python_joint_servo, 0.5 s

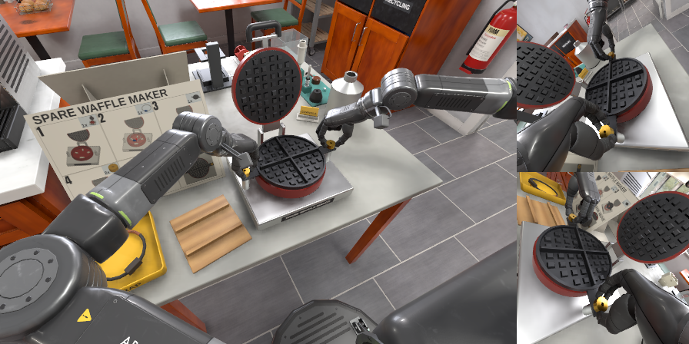R joints 109 50 -98 106 88 -52 14, 528 -142 898, 0 0 -100, 72 70 0, 18, tips 8 31 123, 25 62 125, 7 66 125, -9 40 58, -21 40 52. L joints 111 47 -101 98 108 -51 -17, 531 133 899, 0 0 -100, -46 89 0, 17, tips 24 -31 124, 23 -63 125, 5 -62 125, -10 -41 58, -21 -40 52. Torso joints 192. Base. Camera 133 266 1394, 59 -25 -77, -39 -92 0
right.servo_j([1.897, 0.880, -1.709, 1.854, 1.532, -0.907, 0.247])
right.gripper.move(0.018)
right.move_thumb(0.008, 0.031, 0.123)
right.move_index(0.025, 0.062, 0.125)
right.move_middle(0.007, 0.066, 0.125)
right.move_ring(-0.009, 0.040, 0.058)
right.move_little(-0.021, 0.040, 0.052)
left.servo_j([1.930, 0.825, -1.764, 1.713, 1.877, -0.890, -0.293])
left.gripper.move(0.017)
left.move_thumb(0.024, -0.031, 0.124)
left.move_index(0.023, -0.063, 0.125)
left.move_middle(0.005, -0.062, 0.125)
left.move_ring(-0.010, -0.041, 0.058)
left.move_little(-0.021, -0.040, 0.052)
torso.move(0.192)
base.move(0.000, 0.000, 0.000)

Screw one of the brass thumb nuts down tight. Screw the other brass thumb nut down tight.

right.servo_j([1.886, 0.864, -1.684, 1.948, 1.256, -1.029, 0.729])
right.gripper.move(0.002)
right.move_thumb(0.023, 0.058, 0.113)
right.move_index(0.021, 0.051, 0.121)
right.move_middle(0.006, 0.052, 0.119)
right.move_ring(-0.011, 0.043, 0.056)
right.move_little(-0.021, 0.041, 0.051)
left.servo_j([1.830, 0.787, -1.640, 1.581, 2.054, -1.056, -0.708])
left.gripper.move(0.003)
left.move_thumb(0.010, -0.056, 0.114)
left.move_index(0.022, -0.050, 0.121)
left.move_middle(0.006, -0.049, 0.119)
left.move_ring(-0.011, -0.042, 0.056)
left.move_little(-0.021, -0.041, 0.051)
